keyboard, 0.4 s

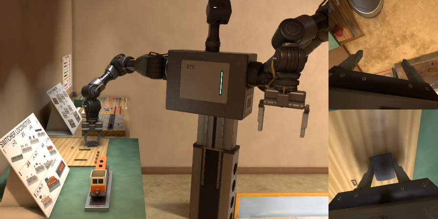R -372 583 1781, 0 100 0, 98 0 20, 55. L 361 256 981, 0 100 0, 89 0 -45, 110. Base. Camera 605, 1 21 98, 100 -4 0

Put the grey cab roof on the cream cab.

R> d1 r10 s2 x11
